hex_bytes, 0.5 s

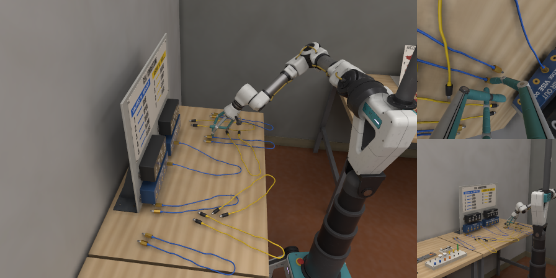R 64 1019 1373, -50 87 5, -86 -50 8, 35, tips 0 41 169, 14 8 200, -13 8 199. Base. Camera 1052, 2 61 79, 100 -3 0

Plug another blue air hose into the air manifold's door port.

8067B68888067FB816CD2800800800800800800800800800800800800
